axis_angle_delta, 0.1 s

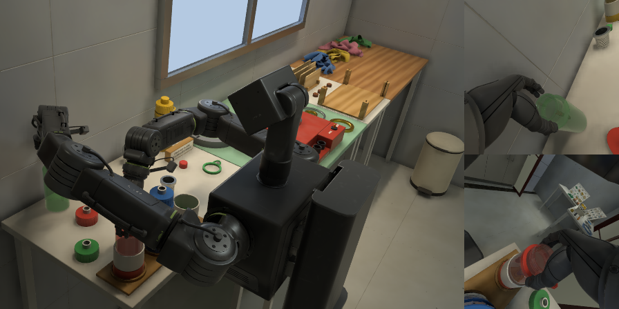R 344 116 963, 0 0 -100, -30 95 0, 63, tips 13 3 104, 20 78 105, 5 78 105, -8 36 47, -18 35 43. L 688 44 967, 0 0 -100, -87 50 0, 60, tips 13 -3 105, 20 -75 105, 5 -76 105, -9 -34 55, -18 -32 50. Base. Camera -254 817 1736, 39 -77 -51, -85 -52 13

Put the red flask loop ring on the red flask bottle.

right position: 0.0 0.0 -0.1; gripper: 6.4; thumb: 0.0 0.0 0.0; index: 0.0 0.2 0.0; middle: 0.0 0.2 0.0; ring: 0.0 0.0 0.0; little: 0.0 0.0 0.0
left position: 0.0 0.0 -1.1; rotation: 0.83 -0.55 0.10 0.1; gripper: 4.2; thumb: 0.0 -1.0 0.0; index: 0.0 1.1 0.0; middle: 0.0 1.0 0.0; little: 0.0 0.0 0.0
base: 0.0 0.0 0.0
